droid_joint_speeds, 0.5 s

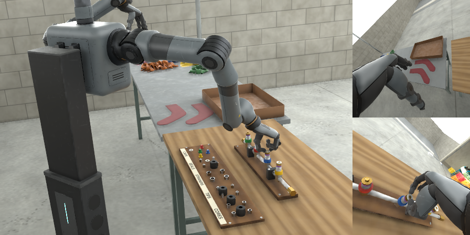R joints 25 91 -83 101 13 -42 129, 430 -547 96, 0 -2 -100, 60 -80 1, 6, tips 17 29 108, 25 58 109, 6 45 65, -13 42 58. L joints 48 66 -19 123 63 -98 51, 560 231 530, 0 0 -100, -100 0 0, 96, tips 17 13 122, 29 -106 123, 6 -107 125, -18 -107 121. Torso joints 875. Base. Camera -1036 -1279 841, 73 59 -34, 61 -79 -7

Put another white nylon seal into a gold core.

[0.00, 0.00, 0.00, 0.00, 0.00, 0.00, 0.00, 0.90, 0.000, 0.001, 0.000, 0.000, 0.007, 0.000, 0.000, 0.000, 0.010, 0.000, -0.002, 0.009, -0.01, 0.00, 0.01, 0.00, 0.00, 0.00, 0.00, 0.00, 0.000, 0.000, 0.000, 0.000, 0.000, 0.000, 0.000, 0.000, 0.000, 0.000, 0.000, 0.000, 0.000, 0.000, 0.000, 0.000]
